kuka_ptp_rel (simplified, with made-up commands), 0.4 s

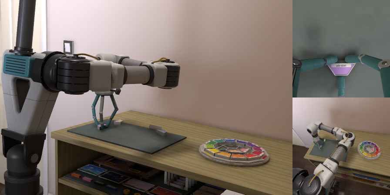R joints 94 21 -87 98 -93 92 108, 480 43 27, 0 0 -100, -86 52 0, 32, tips 0 -16 200, 14 8 200, -31 18 200. Torso joints 257. Base. Camera -776 -1072 494, 80 56 -19, 58 -81 4

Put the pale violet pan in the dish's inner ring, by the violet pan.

GRIP(26.2)
SET_middle({middle_x 4.8, middle_y -2.7, middle_z -0.3})
